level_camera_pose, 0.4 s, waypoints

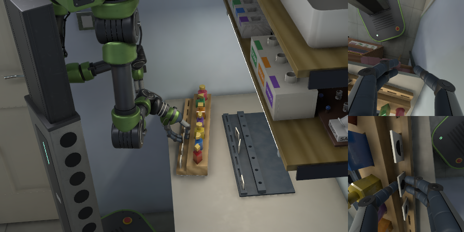R -37 1260 1582, 34 94 -4, -94 34 9, 12, tips 0 -23 146, 12 6 146, -12 6 145. L -219 1169 1805, 0 100 0, -20 0 98, 31, tips 0 25 146, 12 -23 147, -12 -24 147. Base. Camera 2108, -3 59 81, 100 5 0
R491815645534594496406534509012t500500500i500500500m500500500 L445792701500600500480500598031t500500500i500500500m500500500 B500500500

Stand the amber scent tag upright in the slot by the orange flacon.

R495793643534594503406534509011i500500499m500499499 L445792701500600500480500598032
